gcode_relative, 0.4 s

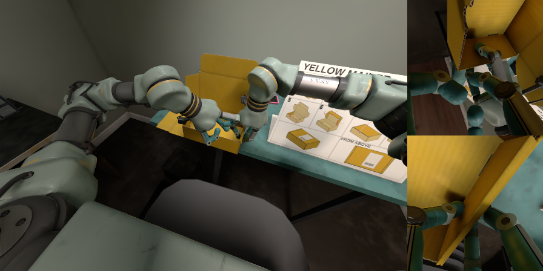R 470 -30 38, 0 0 -100, -6 -100 0, 7, tips 0 -23 144, 5 -3 147, -5 -3 147. L 420 46 117, 39 -57 -72, 84 54 3, 9, tips 0 0 147, 16 -9 108, -16 -9 109. Base. Head 17 49. Camera 100 24 441, 63 19 -75, 30 -96 0

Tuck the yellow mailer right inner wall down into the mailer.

T1 G91 G1 X0.1 Y-0.5 Z-4.2 A0.0 B0.0 C0.0 S32.3
T2 G91 G1 X7.4 Y-30.9 Z-26.1 A1.0 B-1.8 C-1.0 S9.1
